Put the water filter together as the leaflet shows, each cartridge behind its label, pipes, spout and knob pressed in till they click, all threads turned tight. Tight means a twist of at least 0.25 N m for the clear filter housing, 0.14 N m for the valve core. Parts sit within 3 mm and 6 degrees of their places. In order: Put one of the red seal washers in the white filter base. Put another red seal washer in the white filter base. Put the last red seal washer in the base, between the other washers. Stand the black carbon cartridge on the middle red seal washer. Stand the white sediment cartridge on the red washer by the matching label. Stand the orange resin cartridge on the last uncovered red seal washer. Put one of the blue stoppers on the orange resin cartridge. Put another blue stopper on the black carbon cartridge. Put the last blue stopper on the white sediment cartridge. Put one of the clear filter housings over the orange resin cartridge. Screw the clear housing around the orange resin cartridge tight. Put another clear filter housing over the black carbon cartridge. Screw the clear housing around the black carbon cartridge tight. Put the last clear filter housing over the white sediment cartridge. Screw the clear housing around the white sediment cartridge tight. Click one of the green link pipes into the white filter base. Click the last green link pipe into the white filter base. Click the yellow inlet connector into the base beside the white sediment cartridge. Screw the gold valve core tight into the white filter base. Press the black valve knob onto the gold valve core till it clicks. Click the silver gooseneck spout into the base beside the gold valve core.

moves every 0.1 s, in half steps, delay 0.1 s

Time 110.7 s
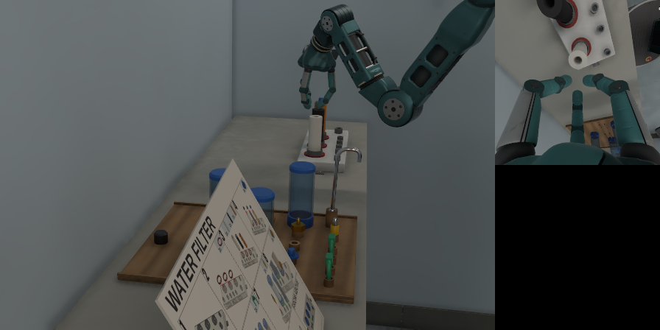C517 R543585665492600505539507408022t500480652i516509652m484509653e592577624

R470500376499490504500
R467500377501490506500
R466498378501490506500
R466498378501490506500
R464498377502490504500
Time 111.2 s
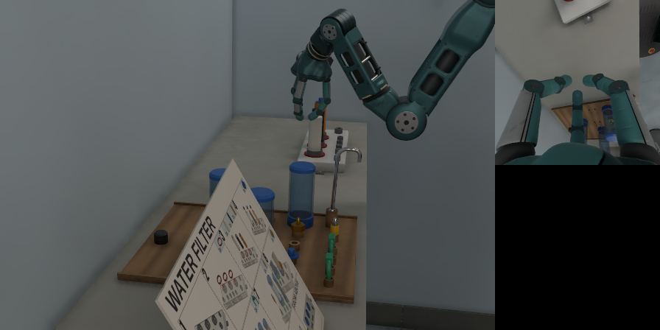C517 R534584632487599506547511412022t500480652i516509652m484510653e591580607

R464498377502490504500
R466496378501490506500
R471498378501490506500
R474500377501490506500
R481502375501490506500
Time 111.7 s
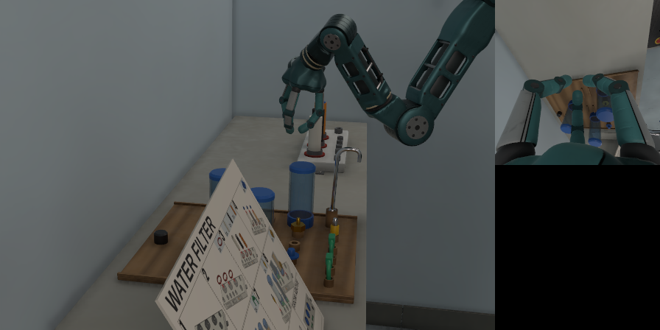C517 R525584599482598507554515417022t500480652i516509652m484510653e589579592

R488502373501492506500
R495508374502492504500
R499512375502492504500
R501520376
R501528376497500500500
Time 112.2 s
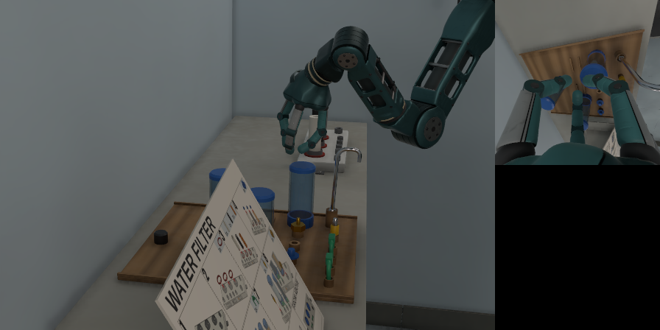C517 R523586565478597508559520422022t500480652i516509652m484510653e589576576

R500538381497504497500
R496548385495506496500
R490558390494510492500
R485566399492512491500
R483568414494514492500
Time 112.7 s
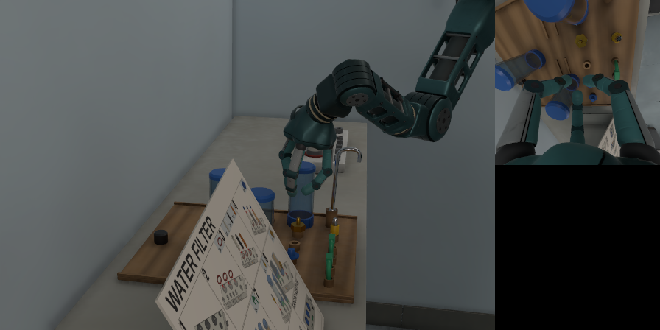C517 R522598534482598506555515418022t500480652i516509652m484510653e587568560

R485568428494514492500
R488556451495510493500
R493544474497506495500
R496528489
R498514499
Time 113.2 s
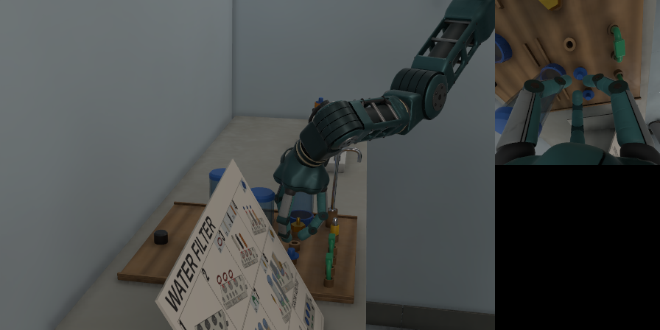C517 R519614519489599505548510413022t500480652i516509652m484510653e580553549

hold
hold
hold
R502512501
R502522501
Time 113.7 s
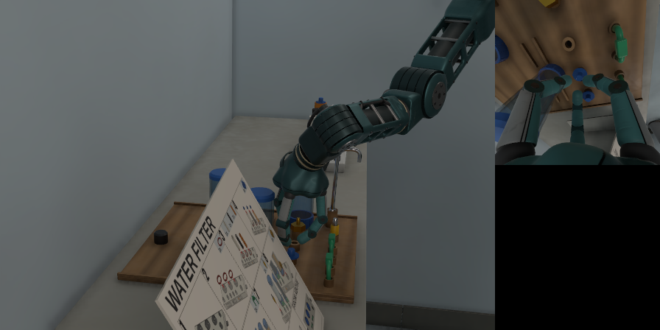C517 R519615519488599504548509413022t500480652i516509652m484510653e580553549

R502528501
R500526500t500503500i498499500m503498500
R500518500t500505500i496497500m505497500
R500508500
R500504500t500505500i495497500m505497500
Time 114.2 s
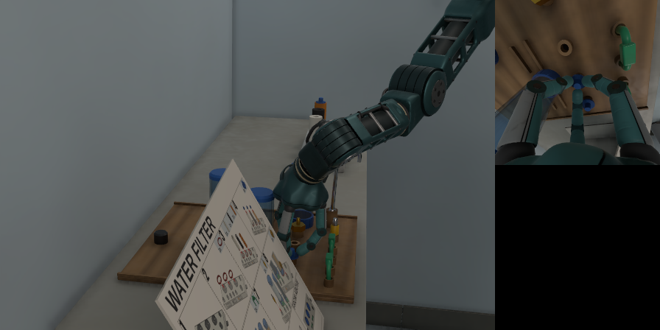C517 R519621520489599504548509413015t500484652i514508653m487508653e579552548

Rt500505500i500500499m503498500
R500502500t500502499i495497498m504498498
Rt500506496i489494494m510494494
Rt500510493i483490490m515492490
Rt500511494
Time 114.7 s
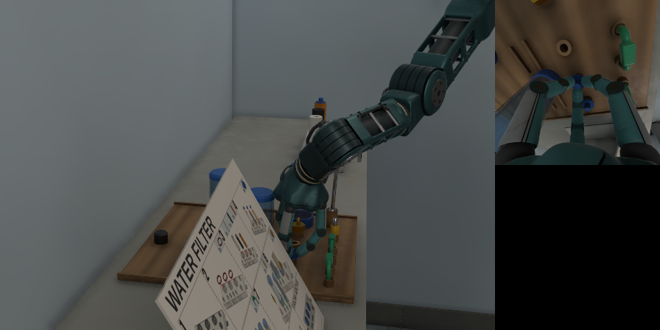C517 R520621519489599504548509413012t500486652i514508653m489506652e579551548

R499500502i483490490
R497490503e502494501
R496474502m513493493e502476501
R497462500e500462500
R500464500t500508496i490494494m511494494e500462500
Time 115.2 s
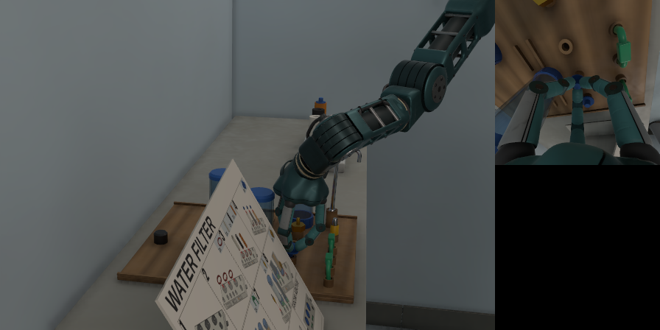C517 R519617519489599504548509413008t500487651i511506652m490506651e579550548

R502478501t500507497i492495495m509495495e502476501
Re502492501
R500500500
hold
hold
